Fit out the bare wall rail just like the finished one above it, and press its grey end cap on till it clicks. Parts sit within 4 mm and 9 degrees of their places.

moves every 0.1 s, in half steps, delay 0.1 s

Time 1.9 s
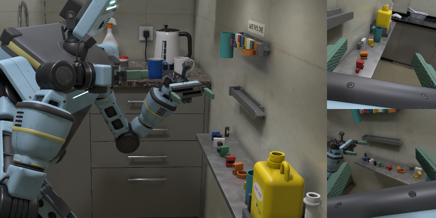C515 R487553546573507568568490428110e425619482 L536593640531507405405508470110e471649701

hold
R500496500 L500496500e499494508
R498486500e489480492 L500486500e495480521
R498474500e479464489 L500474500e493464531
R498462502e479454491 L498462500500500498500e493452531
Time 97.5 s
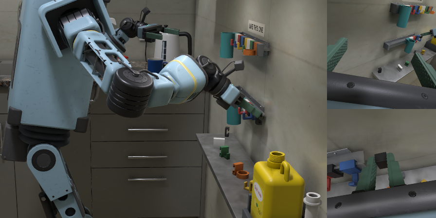C515 R578590588581557508509500400019e487561522 L513549741581507441441509420110e408592764

R498500512
R498500526
R497500532
R497500532500500502500
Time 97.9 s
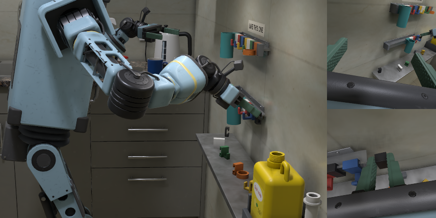C515 R578590591582557508509500400019e489564525 L513549741581507441441509420110e408592764

R495500534
R497500536
R497500536
R497500532
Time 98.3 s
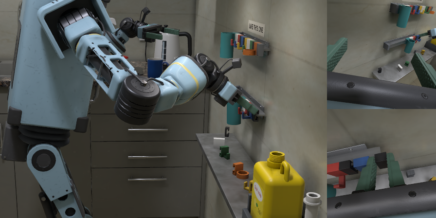C515 R577590599581558507509500400019e493569530 L514549741581507441441509420110e408592764

R497500520
R499500506
hold
hold
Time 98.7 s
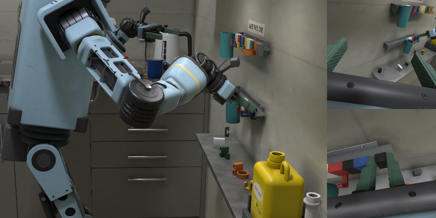C515 R577590602581558508509500400019e494571532 L513549741581507441441509420110e408592764

R500500500500500500510
R500500500500500500507
hold
hold
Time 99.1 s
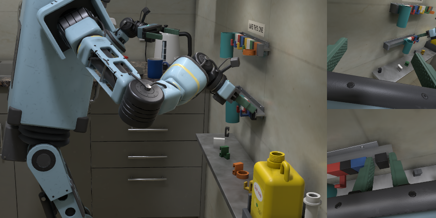C515 R577590602581558508509500400026e494571532 L513549741581507441441509420110e408592764

R494494499
R484486498
R482494487500508500500
R484514473500520500500
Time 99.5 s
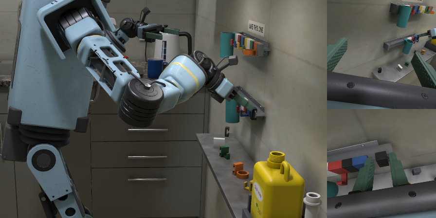C515 R574588601581558506507500400026e493570531 L513549741581507441441509420110e408592764

R490534460500528500504
R494546455498532498500
R497552453498534498500
R497554453500536500500
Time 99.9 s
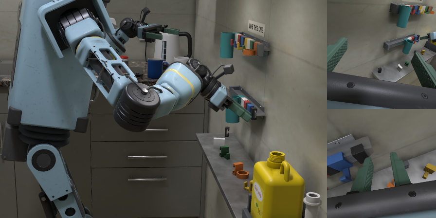C515 R573597592581557487484500401030e490574532 L513549741581507441441509420110e408592764

R497552453500536500504
R497552453498536500500
R495552453498536500500
R495550453500536500500
